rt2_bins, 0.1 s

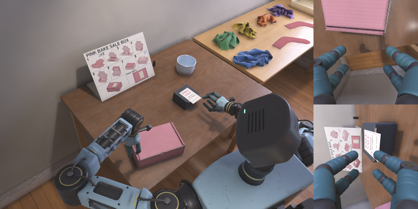R 610 -323 133, 89 28 -35, -33 -11 -94, 24, tips 18 -20 131, 19 20 131, -19 20 131, -19 -20 131. L 468 190 171, 14 0 -99, -99 0 -14, 63, tips 18 40 131, 19 -40 131, -19 -40 131, -19 41 131. Base. Camera -99 393 1093, 59 -33 -73, -42 -90 7

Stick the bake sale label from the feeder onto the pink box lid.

0 134 129 118 128 128 128 202 128 128 128 128 128 128 128 128 128 128 128 128 128 128 128 128 128 128 123 128 124 128 128 132 128 128 132 128 128 124 128 128 128 128
